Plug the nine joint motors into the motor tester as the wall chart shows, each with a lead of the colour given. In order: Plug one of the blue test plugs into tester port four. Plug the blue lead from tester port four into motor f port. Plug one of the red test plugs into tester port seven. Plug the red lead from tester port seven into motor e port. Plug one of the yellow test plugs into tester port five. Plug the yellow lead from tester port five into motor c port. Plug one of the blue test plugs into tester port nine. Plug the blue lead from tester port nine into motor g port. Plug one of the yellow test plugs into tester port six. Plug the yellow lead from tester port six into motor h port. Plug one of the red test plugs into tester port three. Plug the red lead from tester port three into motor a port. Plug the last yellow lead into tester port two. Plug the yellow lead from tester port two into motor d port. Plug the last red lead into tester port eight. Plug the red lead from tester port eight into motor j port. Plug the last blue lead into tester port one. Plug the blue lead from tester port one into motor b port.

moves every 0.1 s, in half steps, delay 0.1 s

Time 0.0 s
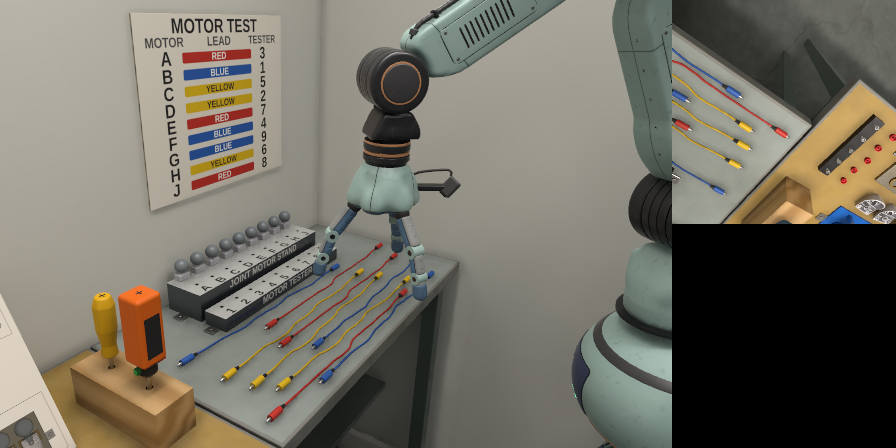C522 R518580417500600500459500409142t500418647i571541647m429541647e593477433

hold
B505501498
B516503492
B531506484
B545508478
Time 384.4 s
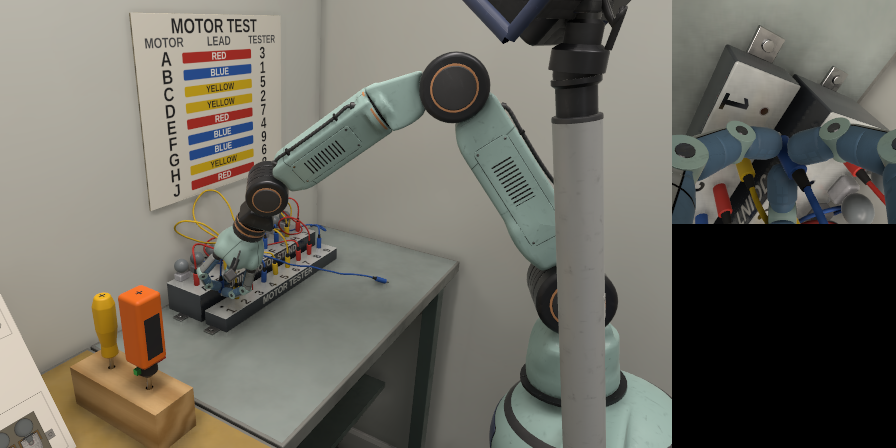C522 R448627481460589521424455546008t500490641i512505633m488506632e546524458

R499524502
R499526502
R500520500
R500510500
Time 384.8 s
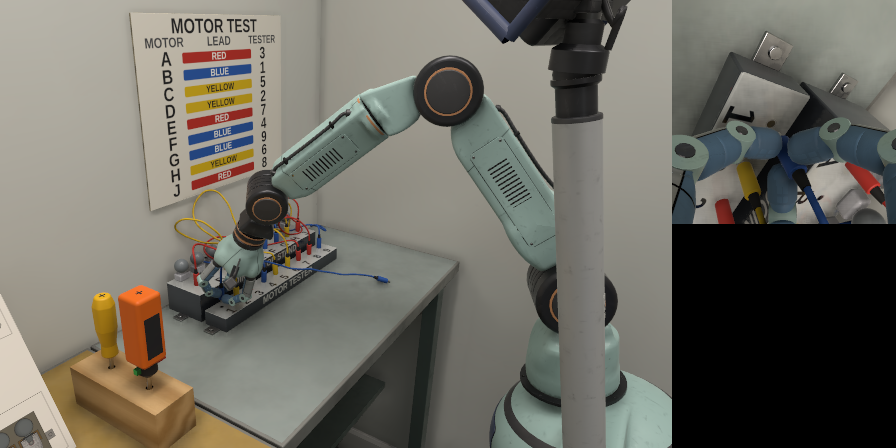C522 R448631482460589521424455546008t500490641i512505633m488506632e544525458

hold
hold
hold
hold
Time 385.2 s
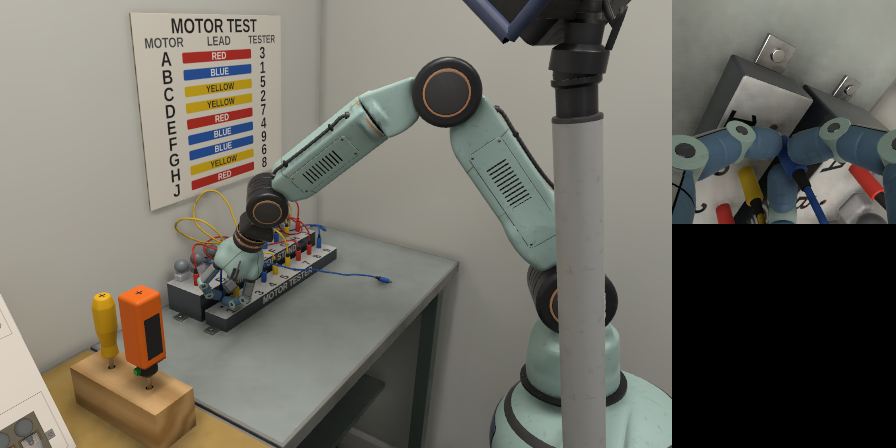C522 R448632482460589521423455546008t500490641i512505633m488506632e543526458

hold
hold
hold
hold
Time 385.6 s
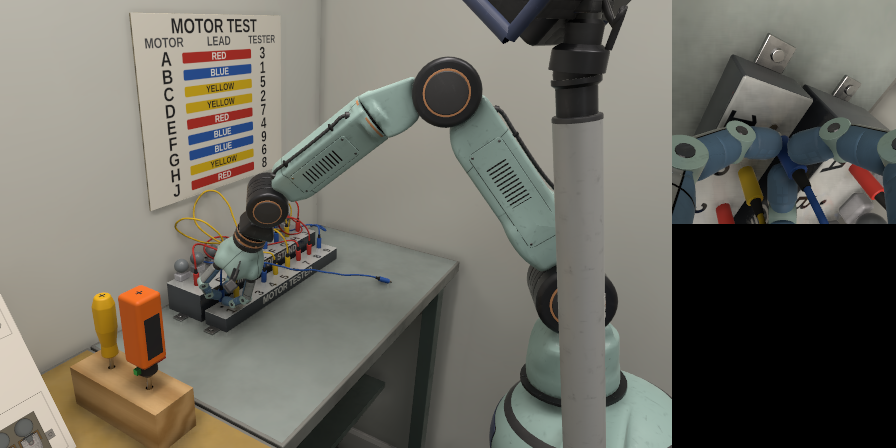C522 R448632482460589521423455546008t500490641i512505633m488506632e543526458

R500504500
R500506500
R498508499
R498510499
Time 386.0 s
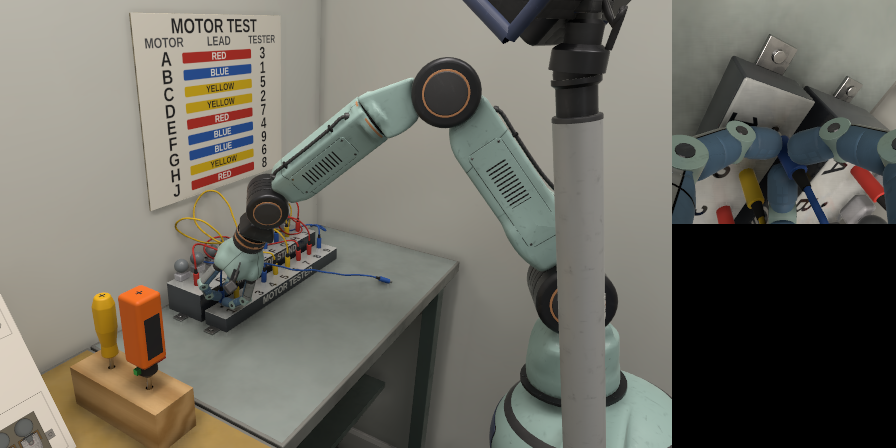C522 R448632482460589521424455546008t500490641i512505633m488506632e543526458

R500510500
R500508500500500500500
R499510502
R499512502
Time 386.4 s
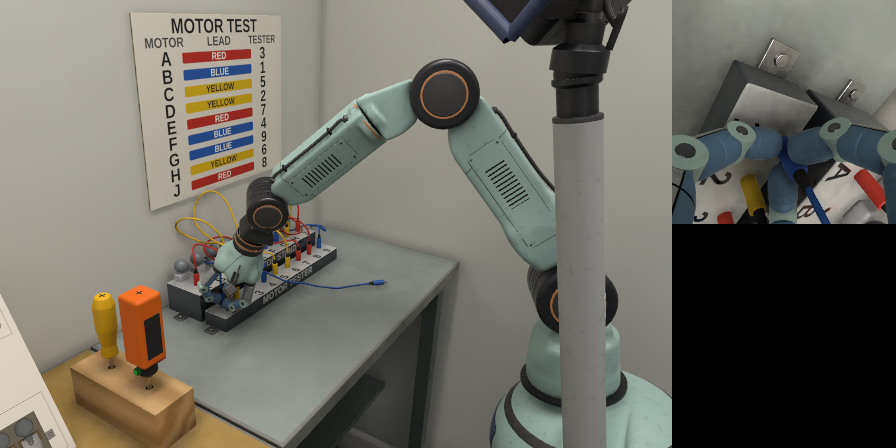C522 R448634481460589521424455546008t500490641i512505633m488506632e542527458

R500514500499500497500
R500516500
hold
hold
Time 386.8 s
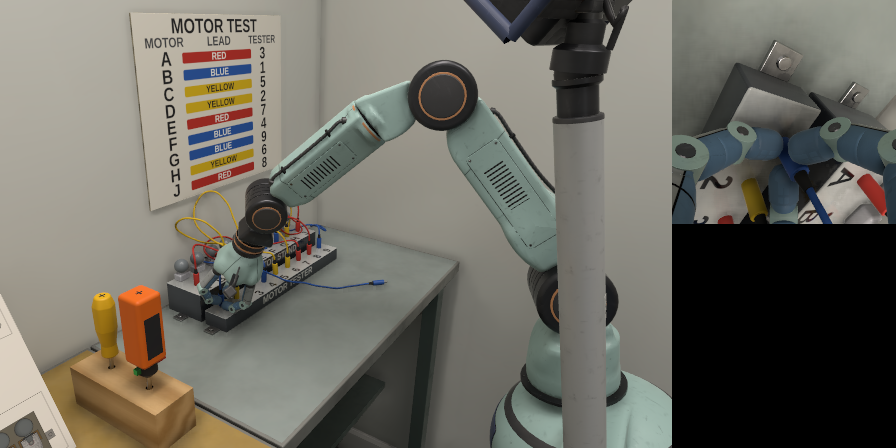C522 R448635481461590521423456546008t500490641i512505633m488507632e542527458

R498510504496502494500t500499492i498501500m501500501
R496508505493502486500t500489491i503505500m496502501
R493506505488500479500t500489489i504505499m495503501
R493498505482500472500t500494496i504505499
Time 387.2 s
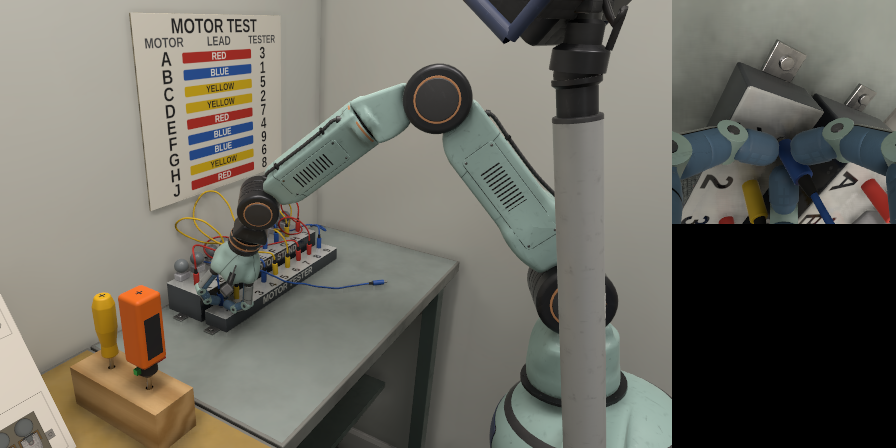C522 R447635482470594518420465548017t500482631i514508633m486508633e539530459

R493494505482500472500t500500501i502502500m497502500
R492494503485500475500i500500501
R495496502489500481500i499499500
R497498501494500490500
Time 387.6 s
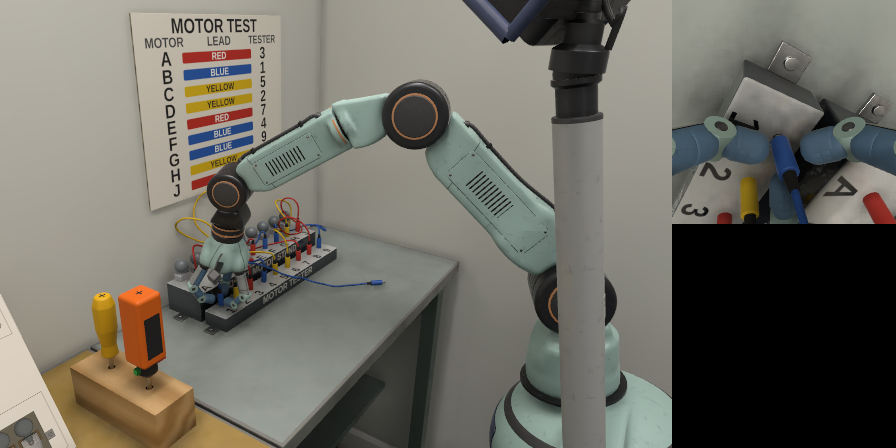C522 R447634482488599508415486551021t500482632i516510633m483510633e532536461

R499498502497500496500
Ri500499500
Rm501500500
hold
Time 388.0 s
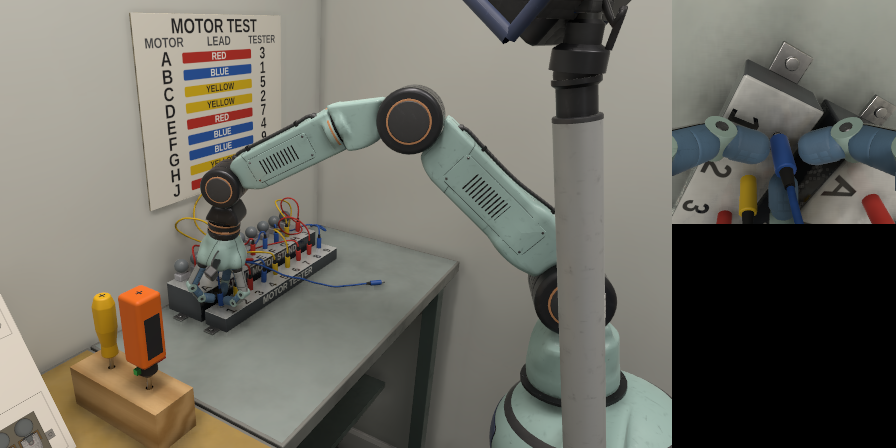C522 R447634482489599507415487552020t500482632i515509632m484509632e531537462

Rt500505500i496498500m504498500
Rm504498500
Rt500504500i496498500m504498500
Rt500504500i496497500m504498500
Rt500504500i496497500m504498500
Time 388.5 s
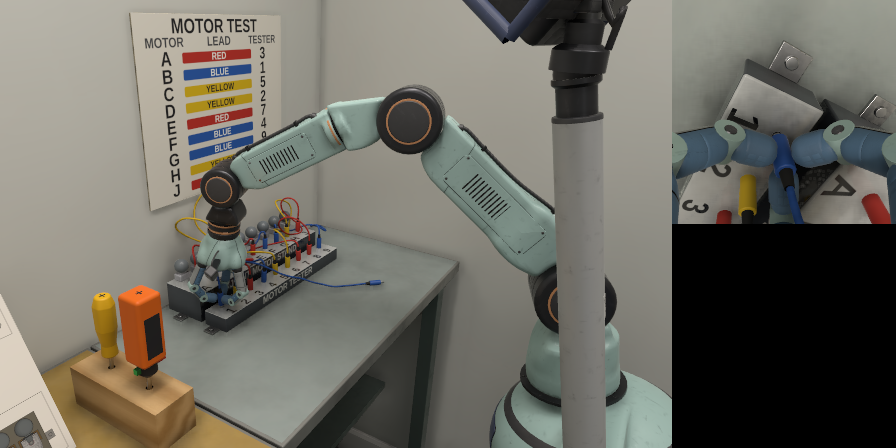C522 R447634482489599507415487552011t500487633i511507633m488507633e531537462

Rt500499500i499500500m501500500
Rt500507495i491495493m510495493
Rt500513490i483490485m517490485
Rt500518487i478487479m522487479
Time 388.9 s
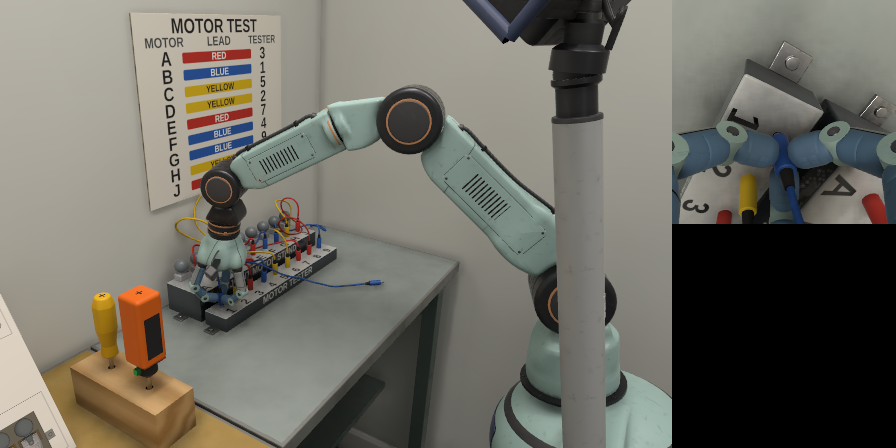C522 R447634482489599507415488552008t500488632i510506632m489506633e531537462

Ri479488480
Rm521488481
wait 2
R497504501
R497508501
R497512501
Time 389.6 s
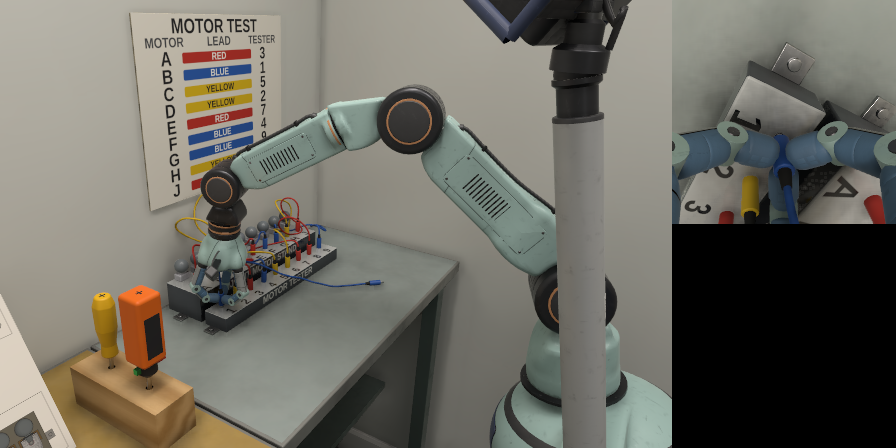C522 R447634482490599506415488552006t500488633i509505632m490506632e531537462

R497516501
R499518502
R499522502
R497524501
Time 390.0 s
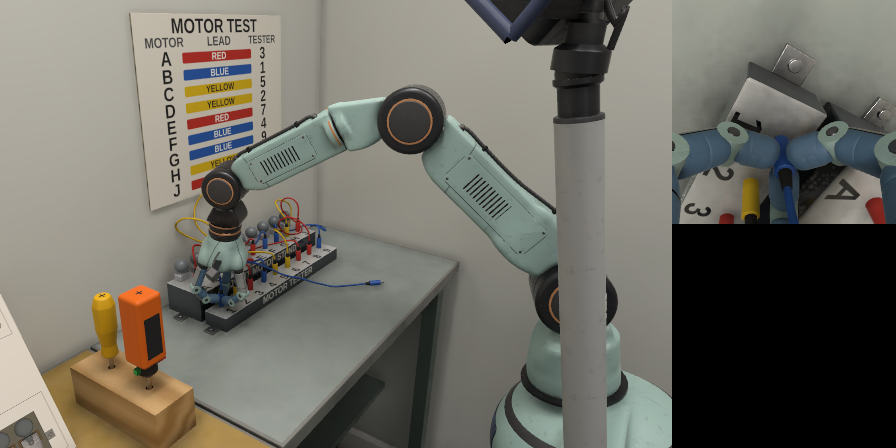C522 R447635482489599507415487552006t500488632i509505632m490506632e531537462

R497520501
R499520502
hold
hold
R499514502t500515489i481489483m519489483
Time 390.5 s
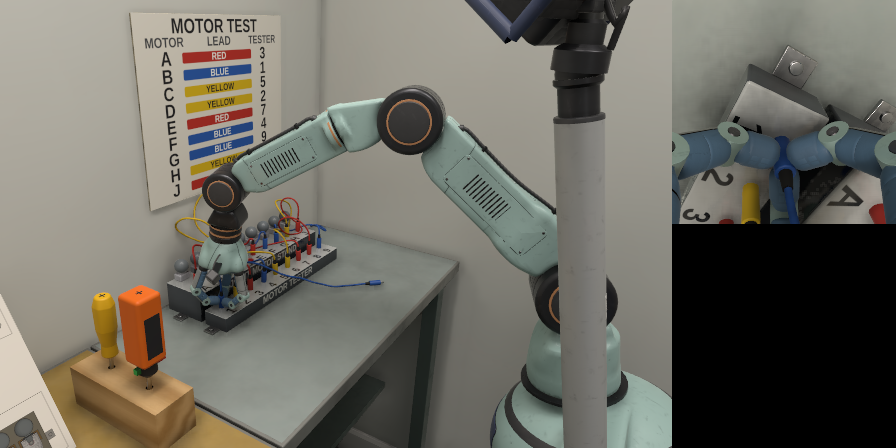C522 R447636482489599507415487552007t500488632i509505632m490506632e531537462

R500508500t500506495i491495492m509494492
R500502500t500496499i503502499m497501499
R500494500t500492501i508505501m493504501
R503478499t500491502i509505502m492505502
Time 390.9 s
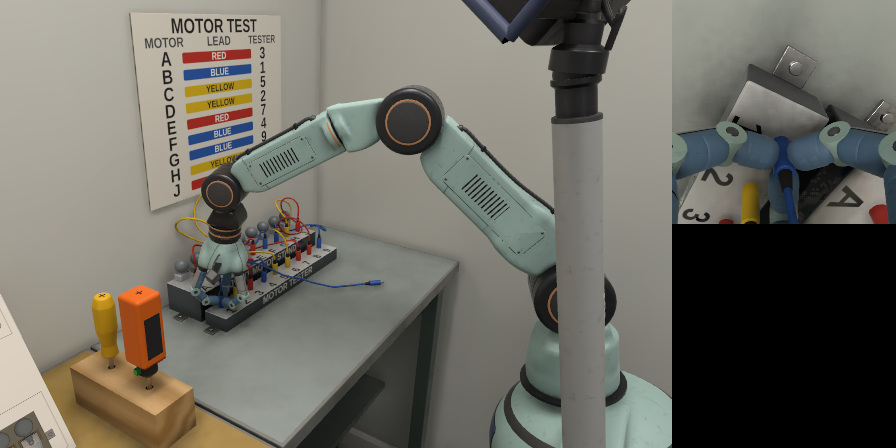C522 R447636482490599507415488552010t500486631i511506631m488506631e531537462

R506460496t500495501m493504502
R512452493498496499500i502501501m495503501
R521448488497492496500
R540442477495486491500i499500500m499501500
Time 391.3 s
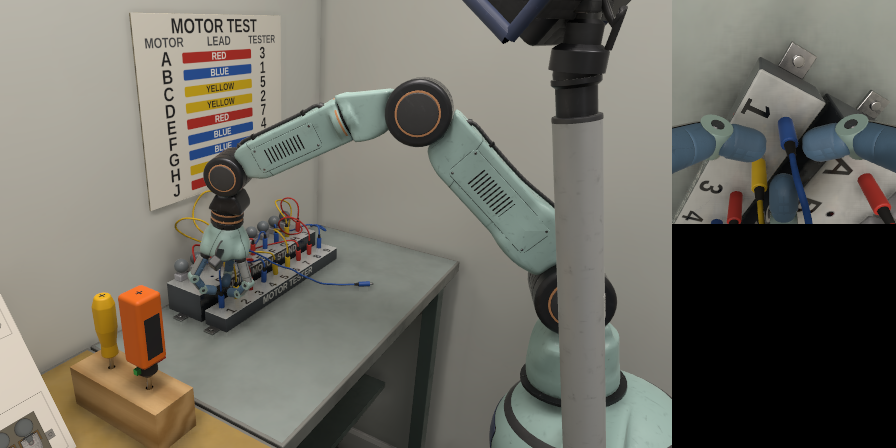C522 R449627481490599506414488550026t500480633i518510633m481511633e534534461

R558442470494478488500m502499500
R576464494493476486500
R586490528494476484500
R588504553494476484500
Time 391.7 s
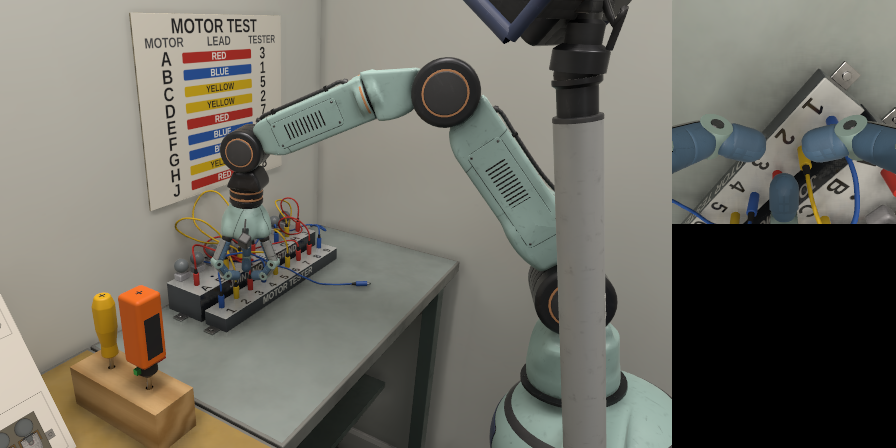C522 R463617478497600501407497536025t500480633i517510633m482511633e543526459

R587506564494476484500
R584508565496476485500
R585508567497476483500
R584508569499476484500
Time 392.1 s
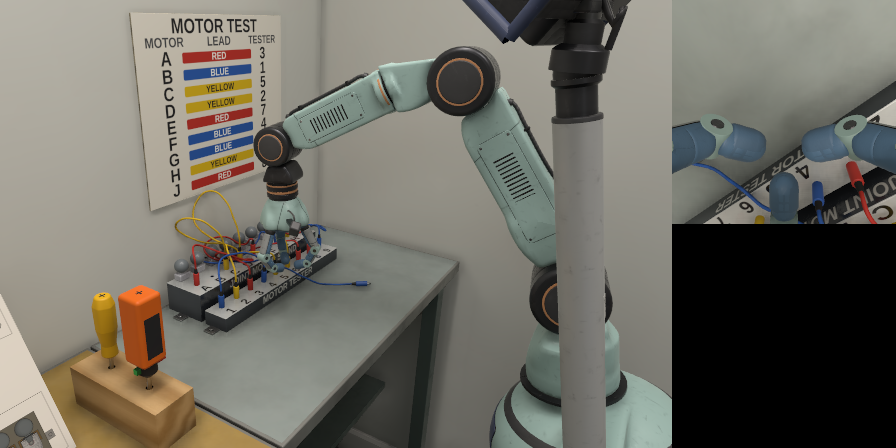C522 R482619492508600498402508518025t500480633i517510633m482510633e551522463

R583508568499476484500
R585510567499476484500
R584510566501478485500
R584510566502478486500
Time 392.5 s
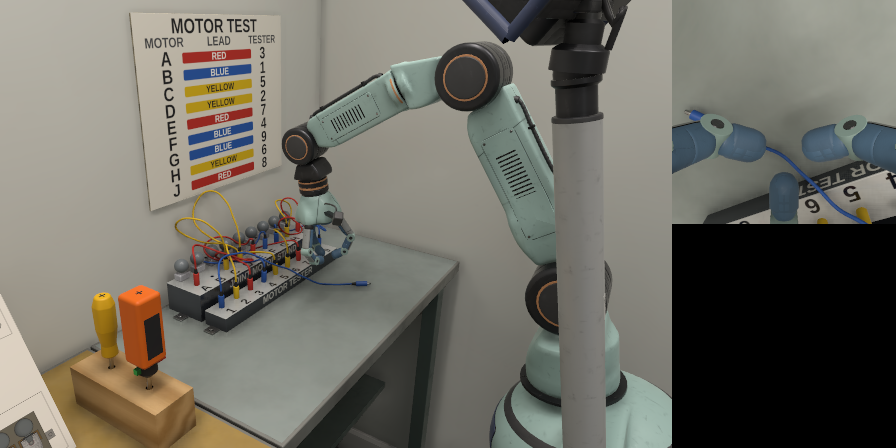C522 R501621507519598499402519500025t500480633i517510633m482510633e555521467

R580512565503476484500
R573534557503476484500
R558554545502478486500
R538554532503482488500
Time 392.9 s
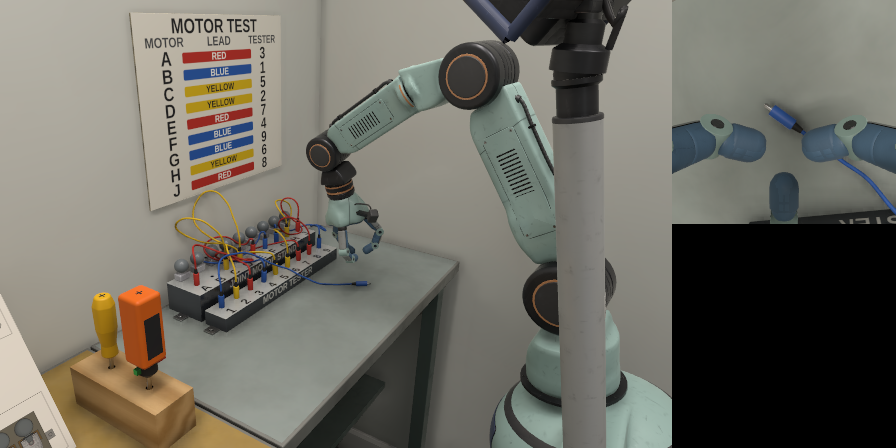C522 R519628521530595505406531482025t500480633i517510633m482510633e557521472

R521542517504488491500
R508522506
hold
R500502500500500500500
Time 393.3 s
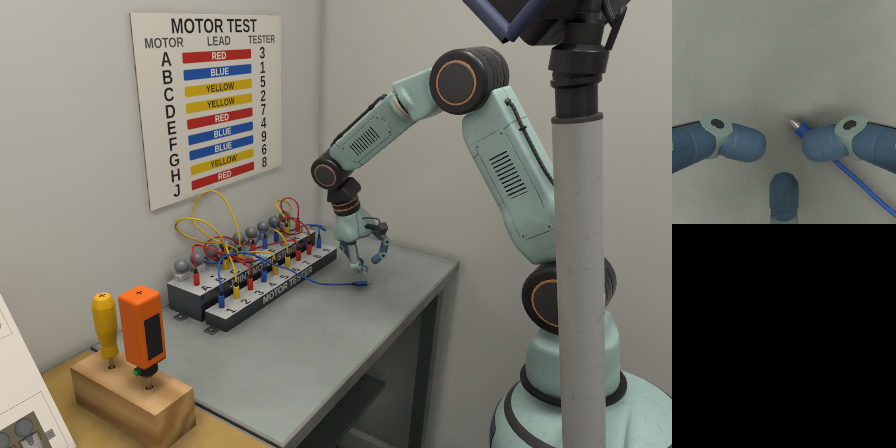C522 R522633524533594508409535478025t500480633i517510633m482510633e555523473

hold
R498498499
R492482498
R482464496
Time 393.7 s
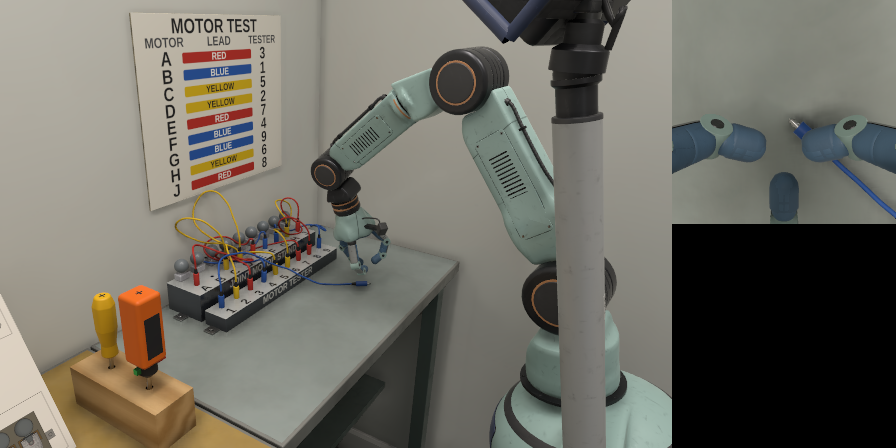C522 R521633524534594508409535478025t500480633i517510633m482510633e555523473

R475446492
R470438492
R476450495
R486470498
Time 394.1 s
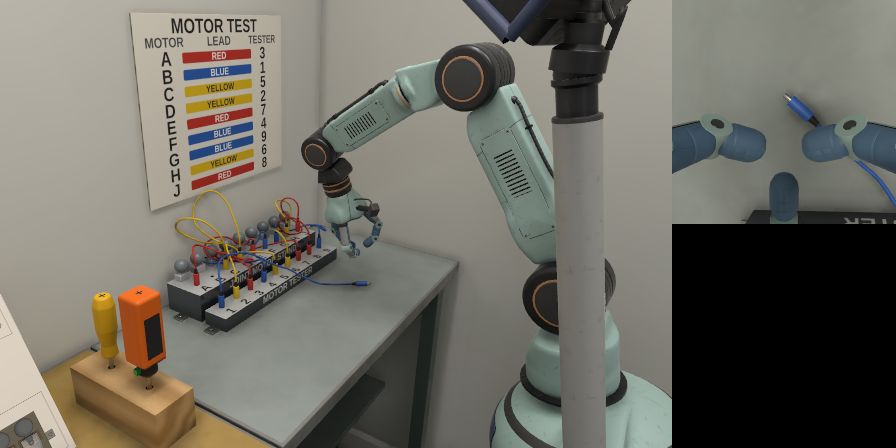C522 R516621522533594508409534478025t500480633i517510633m482510633e556521471

R494486499
hold
R500500500
hold
R500502500
R499518502500504500500
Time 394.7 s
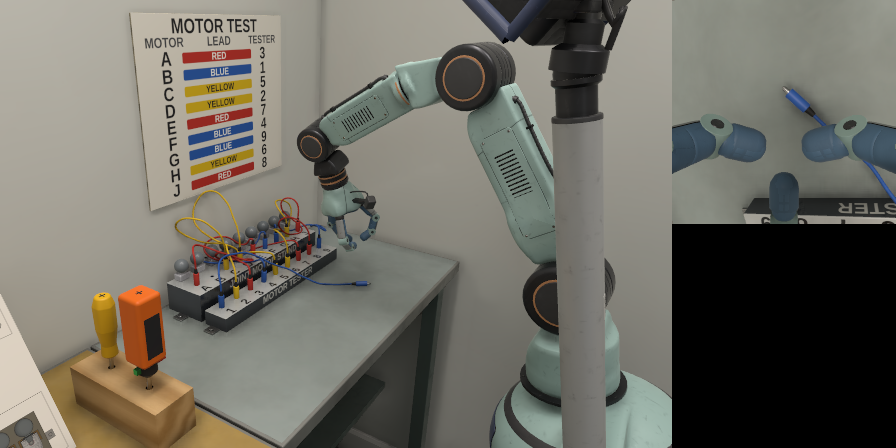C522 R515618522533594508409534478025t500480633i517510633m482510633e556521470

R497536501500508500500
R496554503500512500500
R496560503500516500500
R498550504499514502500
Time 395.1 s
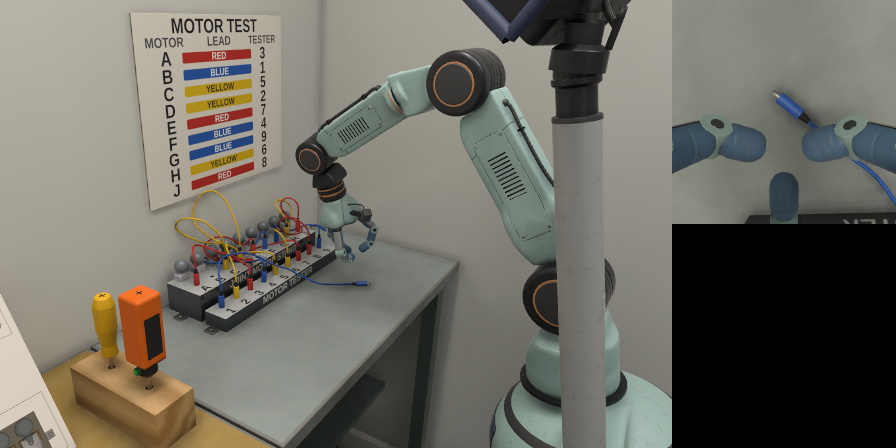C522 R514627522534594506408535484025t500480633i517510633m482510633e554523473

R499532502499508502500
R500514500
hold
R500500500
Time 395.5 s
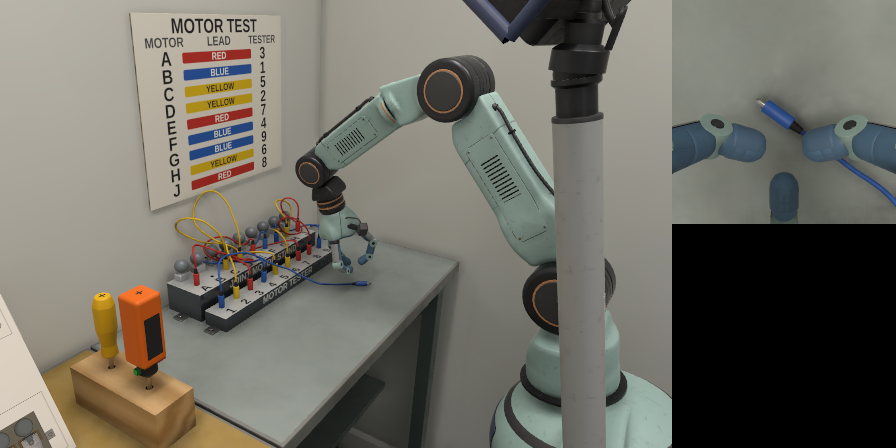C522 R514633522534594504407534489025t500480633i517510633m482510633e550527476

hold
R500502500
R508514502
R519526502
R522534504500502500500
R522536504
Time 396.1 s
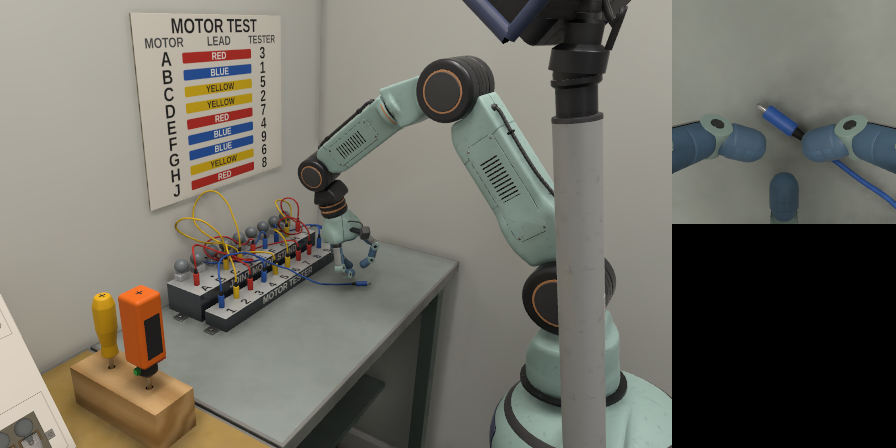C522 R517637523534594503407534489025t500480633i517510633m482510633e550527477

R514530502
R506522501
R503520499
R500518500
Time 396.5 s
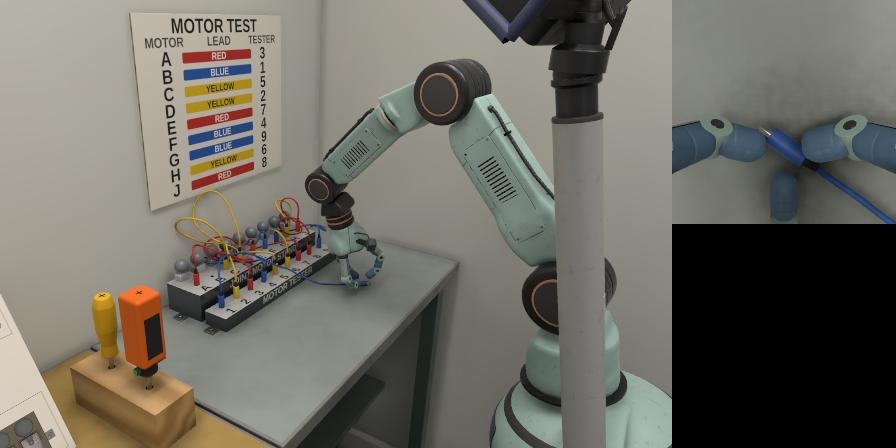C522 R519643523534594503407534490025t500480633i517510633m482510633e549529478

R500512500
hold
hold
hold
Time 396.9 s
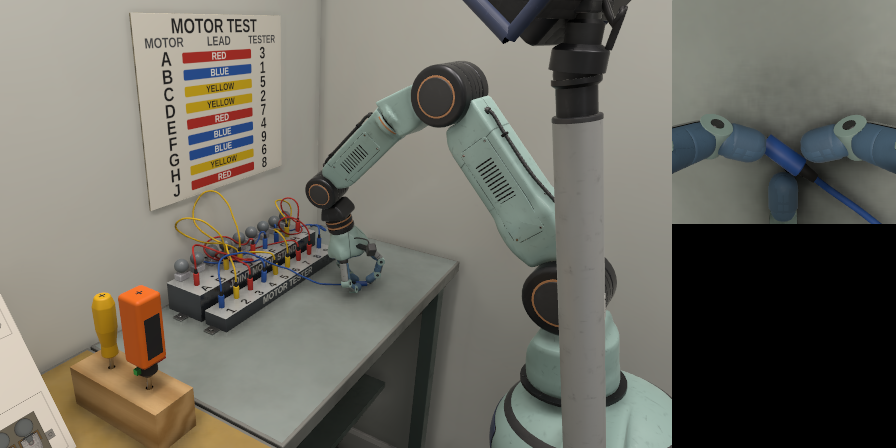C522 R519645523534594503407534490024t500480633i517510632m483510632e549529479

Rm500501500
Ri496498500m504498500
hold
Ri496498500m504498500
Ri496498500m504498500
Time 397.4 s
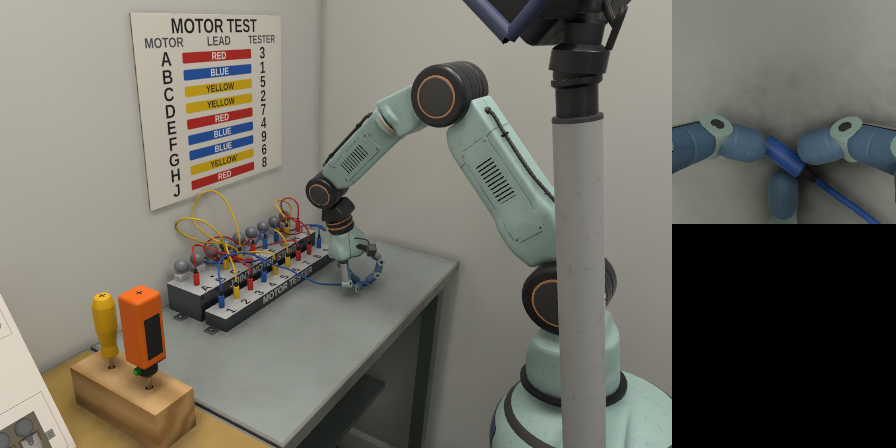C522 R519645523534594503407534490020t500480632i514508632m485508632e549529479

Ri496498500m504498500
Rt500501500i500501500m500501500
Rt500507497i493497495m507497495
Rt500512493i486493489m514493489
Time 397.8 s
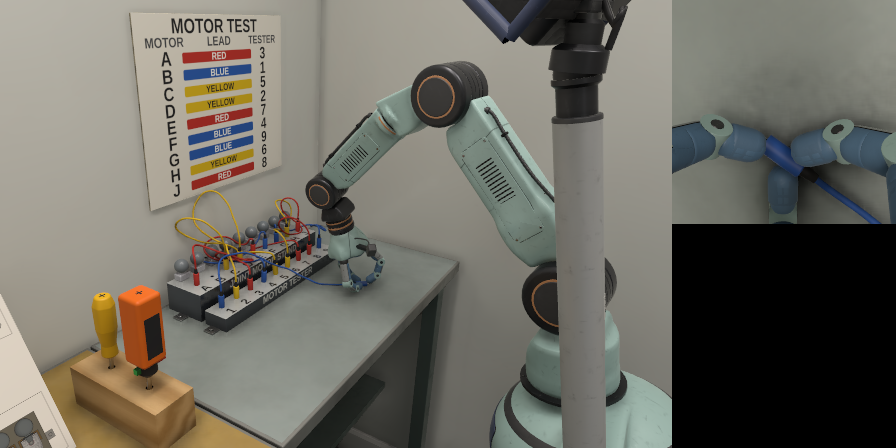C522 R519645523534594503407534490016t500480633i512507632m487507632e549529479

Rt500512493i485491488m515492488
Ri485491488m515492488
Ri485491487
Rt500511493i484492487m516492487
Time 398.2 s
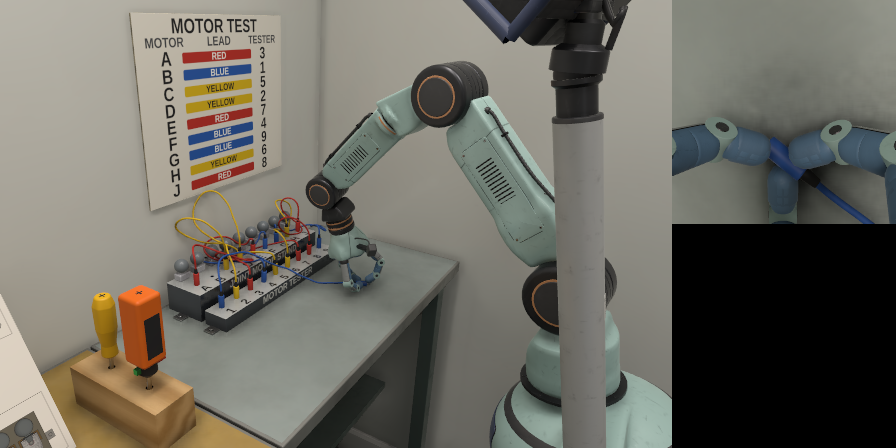C522 R519645523534594503407534490012t500482631i511506631m489506631e549529479

Rt500512492i484492486
Ri483491486m517491486
R500496500
R500486500
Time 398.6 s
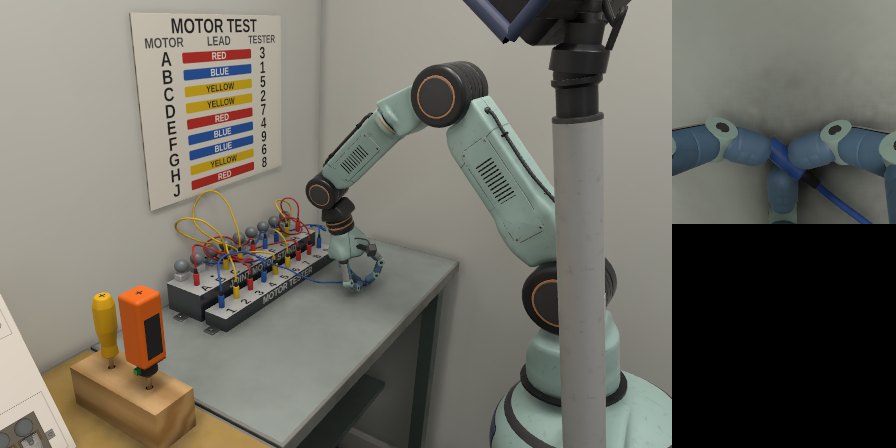C522 R519645523534594503407534490012t500483631i511506631m489506631e549529479

R500470500
R500454500
R500458500
R500478500
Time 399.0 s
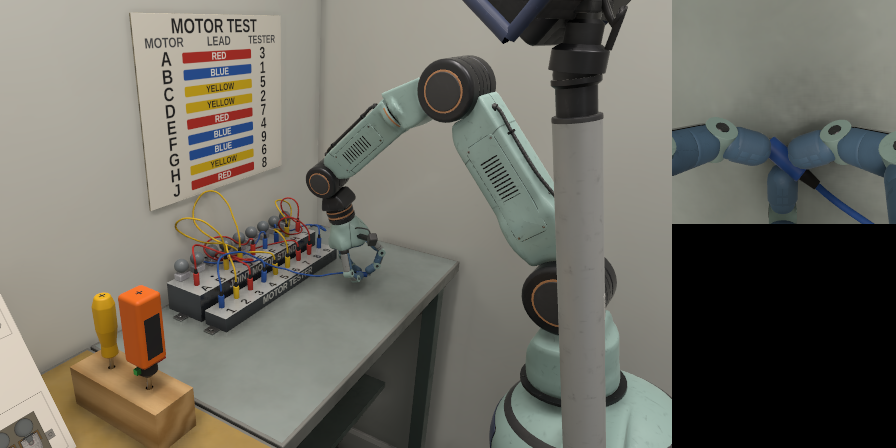C522 R519638523534594503406534490012t500483632i511505631m489506631e551527477

hold
hold
Rt500507506i488494491m512494491
hold
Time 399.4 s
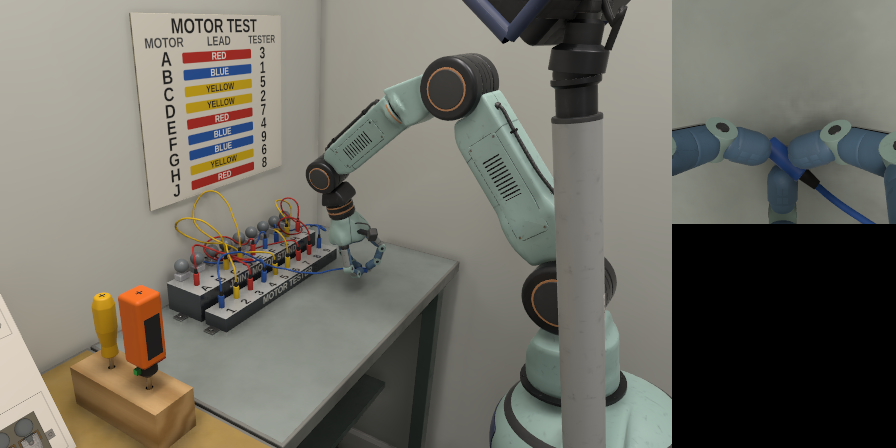C522 R519636523534594503407534490012t500483632i511505631m489506631e552526476

Ri488495491
Rt500505500m513496491
Rt500506501
Ri487497492m513497492
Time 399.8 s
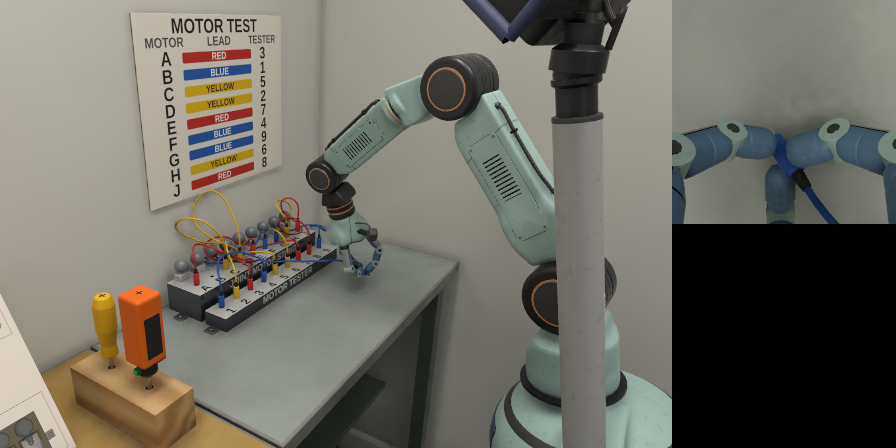C522 R519636523534594503407534490009t500486640i511504631m488504631e552526476

hold
hold
hold
R487488496500504504500
R470474492500508509500
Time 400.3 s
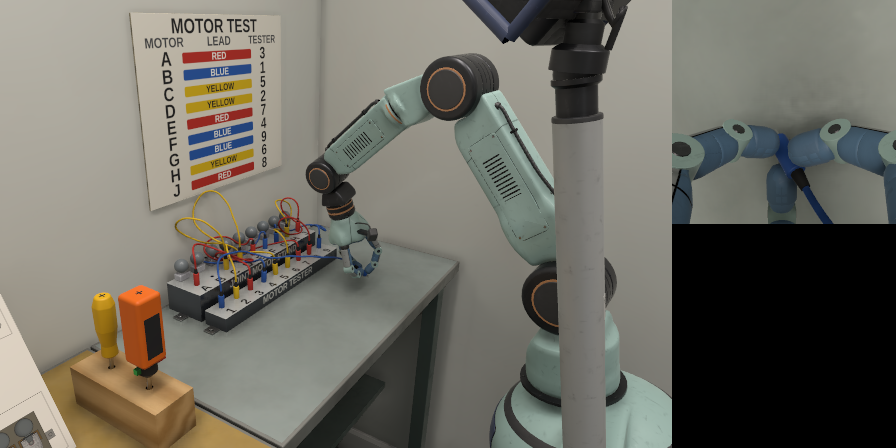C522 R519636523534594503406534490009t500488641i511505632m488505632e552526476

R453456487499514517500
R438444481500518524500
R430438480501520525500
R428440479501520525500
